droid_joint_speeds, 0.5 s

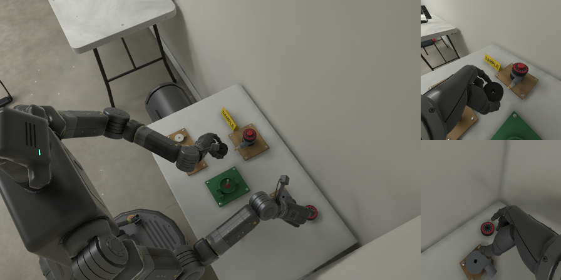R joints 25 14 -2 78 -13 -61 84, 617 -361 96, 54 21 -82, 36 -93 0, 51, tips 15 2 124, 15 91 126, 6 44 75, -10 40 66, -22 39 60. L joints 42 8 -72 83 -7 -89 138, 528 0 76, 49 -30 -82, -52 -85 0, 32, tips 15 -14 124, 15 -78 125, 6 -45 63, -10 -41 56, -22 -41 51. Torso joints 377. Base. Camera 150 -488 1303, 27 39 -88, 81 -59 -2

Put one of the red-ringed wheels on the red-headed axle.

[0.00, 0.00, 0.00, -0.01, 0.00, 0.01, 0.00, 0.47, 0.000, 0.000, 0.000, 0.000, 0.000, 0.000, 0.000, 0.000, 0.000, 0.000, 0.000, 0.000, 0.000, 0.000, 0.000, 0.18, -0.55, -0.33, -0.33, 0.17, -0.41, 0.42, 0.83, 0.000, 0.000, 0.000, 0.000, 0.000, 0.000, 0.000, 0.000, 0.000, 0.001, -0.005, -0.003, 0.000, 0.000, 0.000, 0.002, 0.000, 0.000, 0.000]
